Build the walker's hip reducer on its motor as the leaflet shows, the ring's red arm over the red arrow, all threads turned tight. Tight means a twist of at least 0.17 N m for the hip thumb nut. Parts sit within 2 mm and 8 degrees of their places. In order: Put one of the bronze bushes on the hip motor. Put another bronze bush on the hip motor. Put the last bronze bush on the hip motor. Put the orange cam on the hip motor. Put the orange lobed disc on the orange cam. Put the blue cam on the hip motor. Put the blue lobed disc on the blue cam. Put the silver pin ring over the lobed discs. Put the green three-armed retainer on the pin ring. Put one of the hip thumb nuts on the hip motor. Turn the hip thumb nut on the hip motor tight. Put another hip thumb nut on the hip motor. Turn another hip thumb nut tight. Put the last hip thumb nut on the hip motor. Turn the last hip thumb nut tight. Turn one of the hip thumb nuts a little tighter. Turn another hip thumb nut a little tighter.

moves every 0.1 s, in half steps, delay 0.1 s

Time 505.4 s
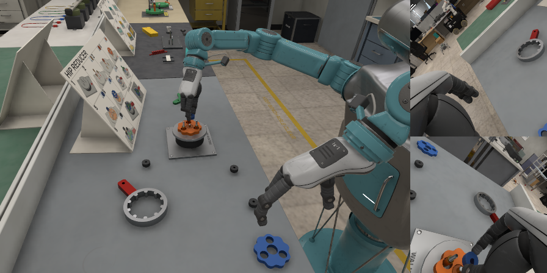C536 R489615432500600499468499405009t516529624i516563626m507544564e552578496 L538588320499600500598501521096t515512623i521394624m504394625e605572276

R498528500
hold
hold
hold
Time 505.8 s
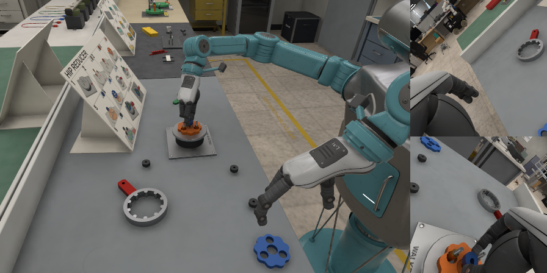C536 R489619432500600499469499405009t516529624i516563626m507544564e551581495 L538588320499600500598501521096t515512623i521394624m504394625e605572276

R500502500
R500506500
R502510500502498500500
R502510500
R500510500
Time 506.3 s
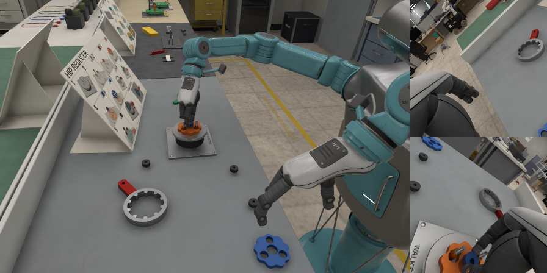C536 R489621432500600500470500405009t516529624i515563626m507544564e551581495 L538589320499600500598501521096t515512623i521394624m504394625e605572276

R500510500
R500510500
hold
hold
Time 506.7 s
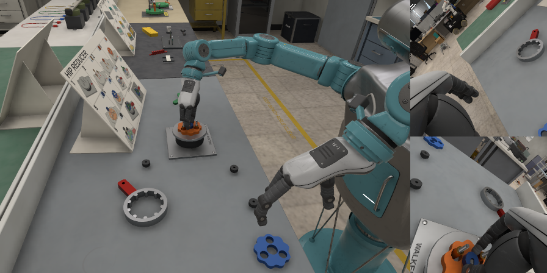C536 R489622431500600500470500405009t516529624i516563626m507544564e551582496 L538589320499600500598501521096t515512623i521394624m504394625e605572276

Rt501506499i501494498
Rt500503499i500497499
Rt500499500i500501500
Rt500499500
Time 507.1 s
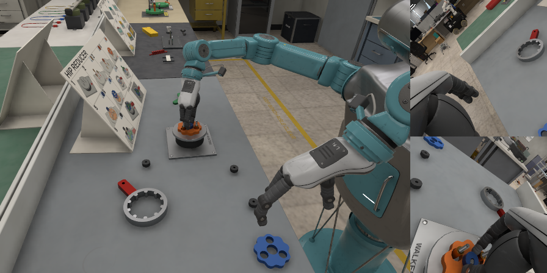C536 R489622432500600500470500405010t515529624i515563625m507544564e551582496 L538589320499600500598501521096t515512623i521394624m504394625e605572276

Rt500498500i500502500
Rt500498500i500502500
Rt500498500i500503500
Rt500498500
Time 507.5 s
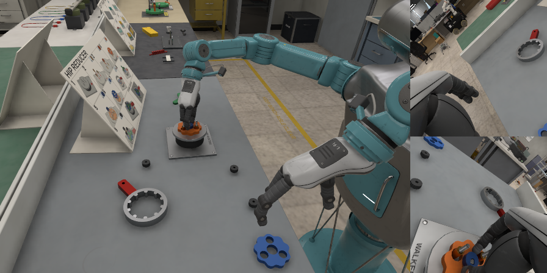C536 R489622431500600500470500405013t516527624i516565625m507544564e551582496 L538589320499600500598501521096t515512623i521394624m504394625e605572276

Rt500498500
Ri500502500
hold
hold
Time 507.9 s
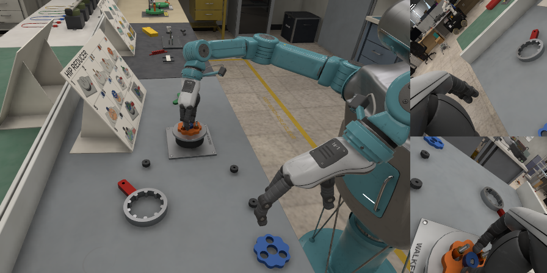C536 R489623432500600500470500405016t516525624i516568625m506544564e551582496 L538589320499600500598501521096t515512623i521394624m504394625e605572276

Rt500501500
Rt500501500
R500484500t500501500
R500462500t500498500i500503501m500500501e501480496
R508448480t500492500i500508500m500499505e500470490
R523446454t500486500i500512500m500500506e499468486
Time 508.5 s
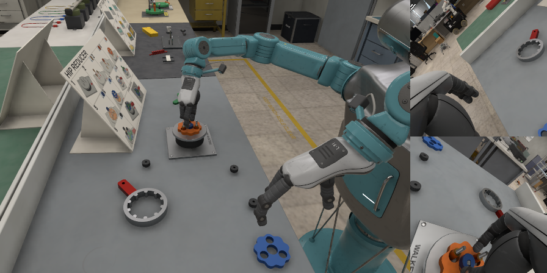C536 R489619432500600500470500405016t516526624i516569626m506544564e551580495 L538589320499600500598501521096t515512623i521394624m504394625e605572276

R537466423t500483500i500515499m500500506e496474480
R549490400t500482500i500517500m500500505e490482473
R555508387t500481500i500517500m500500504e484488462
R558512384i500514500e483486455
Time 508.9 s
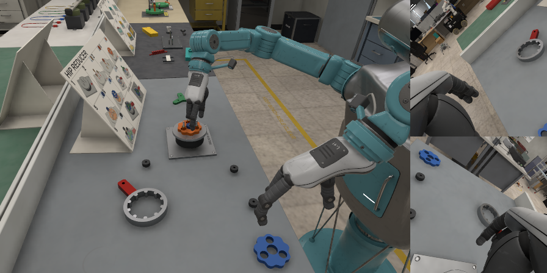C536 R498612414500600501470501405046t515505625i515589626m506543572e549574488 L538589320499600500598501521096t515512623i521394624m504394625e605572276

R558514386e483482448
R558516386
R556516386
R556514386
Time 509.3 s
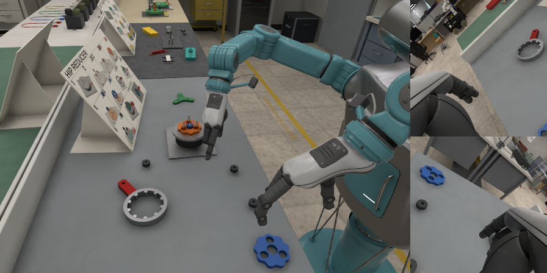C536 R511615389500600501470501405062t515494624i515600625m506544574e545571475 L538588320499600500598501521096t515512623i521394624m504394625e606572276

R556514386e491480416
R558514384498498502500
R558514384
R556516386
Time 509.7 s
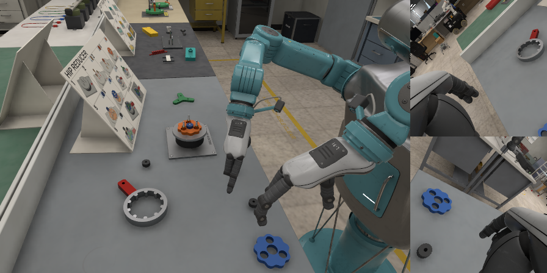C536 R522618367500600501470501405062t515494624i515600625m506544574e544568461 L538589320499600500598501521096t515512623i521394624m504394625e605572276

R553516391e512498400
R553516397e519498404
R545518411e517514415
R535524430e509538435
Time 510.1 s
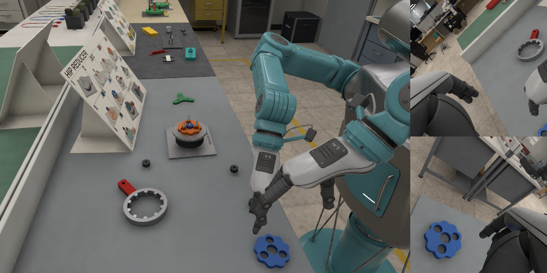C536 R534621344500600501471501404062t515494624i515600625m506544574e547567439 L538588320499600500598501521096t515512623i521394624m504394625e606572276

R520530457e500548461
R509532482e495544485
R501524496e495528497
hold
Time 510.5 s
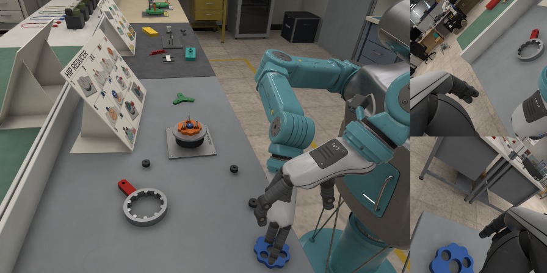C536 R539627334500600500470500404062t516494624i515600625m506544574e548576429 L538589320499600500598501521096t515512623i521394624m504394625e606572276

hold
hold
hold
Rm500500502
Rt500498500i503502500m499502516
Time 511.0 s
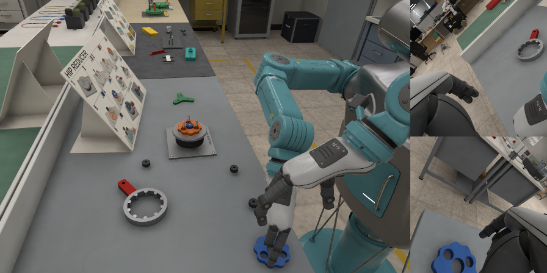C536 R539629333499600500471500404062t515494624i515600625m506544574e547577429 L538589320499600500598501521096t515512623i521394624m504394625e606572276

Rt500496499i506504499m498515536
Rt500494499i507505499m499547546
Ri505504499m501558533
Ri503504499m502542513
